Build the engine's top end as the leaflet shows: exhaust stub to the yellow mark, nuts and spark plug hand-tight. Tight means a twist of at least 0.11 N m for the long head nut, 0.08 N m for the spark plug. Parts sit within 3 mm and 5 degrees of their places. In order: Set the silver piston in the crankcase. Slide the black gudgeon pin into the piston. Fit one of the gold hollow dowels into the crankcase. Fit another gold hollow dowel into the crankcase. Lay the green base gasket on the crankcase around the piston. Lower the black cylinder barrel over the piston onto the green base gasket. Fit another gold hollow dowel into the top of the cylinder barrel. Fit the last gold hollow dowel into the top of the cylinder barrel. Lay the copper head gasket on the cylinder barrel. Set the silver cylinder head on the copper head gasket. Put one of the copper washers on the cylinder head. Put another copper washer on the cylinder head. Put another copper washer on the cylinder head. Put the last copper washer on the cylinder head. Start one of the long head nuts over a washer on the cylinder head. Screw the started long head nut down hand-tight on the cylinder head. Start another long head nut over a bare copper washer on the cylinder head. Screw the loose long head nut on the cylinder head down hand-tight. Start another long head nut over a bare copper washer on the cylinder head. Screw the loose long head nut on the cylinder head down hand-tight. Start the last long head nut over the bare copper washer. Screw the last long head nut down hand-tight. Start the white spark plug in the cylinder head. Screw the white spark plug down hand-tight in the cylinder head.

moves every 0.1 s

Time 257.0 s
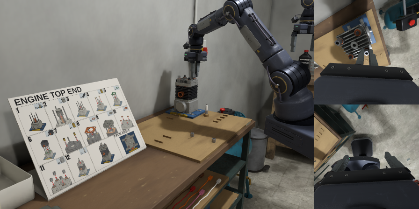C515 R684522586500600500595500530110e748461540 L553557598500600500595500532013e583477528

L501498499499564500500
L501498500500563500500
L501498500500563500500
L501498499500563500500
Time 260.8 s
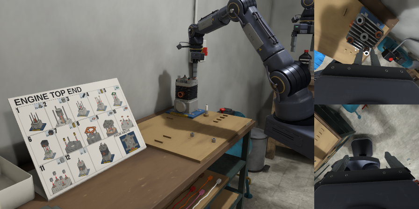C515 R684522586500600500595500530110e748461540 L553557598500600500499500600022e589475532

L501499499500439500500
L501499499500439500500
L500499499501438501500
L500499499501442501478
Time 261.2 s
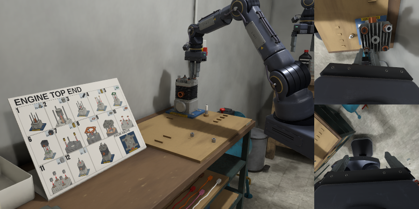C515 R684522586500600500595500530110e748461540 L552556598500600500424500565022e593475535

L501500499500462500500
L501501499500485500500
hold
hold
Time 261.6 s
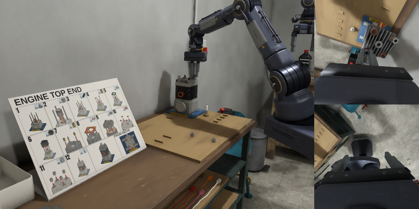C515 R684522586500600500595500530110e748461540 L553557598500600500406500535014e595474536

hold
hold
hold
L500499499500524500500
L500499499500548500500
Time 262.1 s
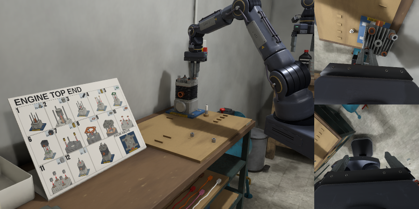C515 R685522586500600500595500530110e748461540 L553557598500600500416500554013e594475536

L500499499500559500500
L500499499500561500500
L500499499500561500500
L500499499500561500500
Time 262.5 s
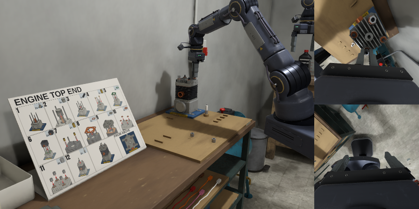C515 R684522586500600500595500530110e748461540 L553557598500600500486500599013e590475533

L500499499500559500500
L500499499499560500500
L500499499499561500500
L500499500500561500500
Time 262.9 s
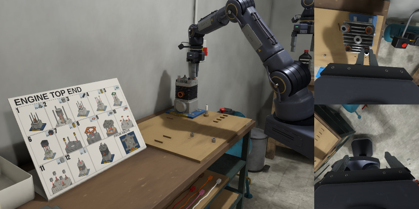C515 R684522586500600500595500530110e748461540 L553557598500600500566500575013e586476530

L500499500500560500500
L500499500500559500500
L500499500499560500500
L500499500499561500500e487506496
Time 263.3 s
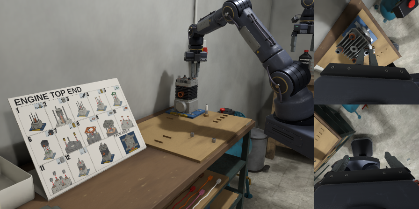C515 R684522586500600500595500530110e748461540 L553557598500600500600500500013e583477528

L501499500500561500500
L501499500500561499500
L501498500500560499500
L501498500500561499500
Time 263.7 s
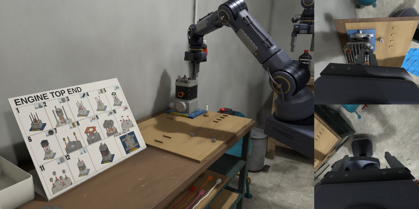C515 R684522586500600500595500530110e748460540 L552557598500600500566500425013e578479526

L501498500500561500500
L501498500500561500500
L501498500500561499500
L501498499500561499500
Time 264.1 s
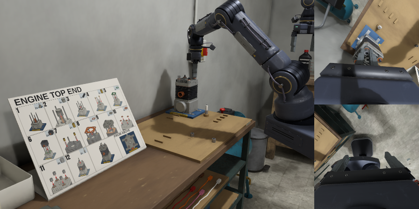C515 R684522586500600500595500530110e748460540 L552557598500600500485500401013e575481525

L501498499500560500500
L501498499500556500510
L501498499500537500509
L501498499500515500500
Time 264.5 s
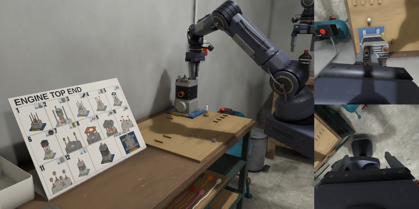C515 R684522586500600500595500530110e748460540 L552557598500600500429500430023e572483523

hold
hold
hold
hold
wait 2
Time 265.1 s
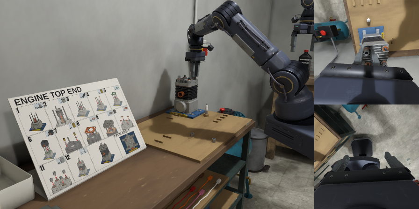C515 R684522586500600500595500530110e748460540 L552557598500600500428500431022e572483523

L501499499500475500500
L501499499500451500500
L501499499500439500500
L501499499500438501500
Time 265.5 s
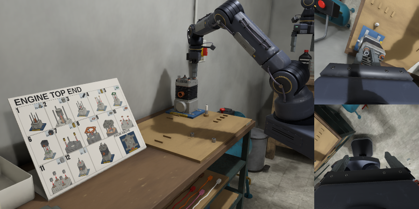C515 R684522586500600500595500530110e748460540 L552557598500600500484500401022e574482524

L501499500500438501500
L501499499501438500500
L501499499501439500500
L501499499500439501500e506498503
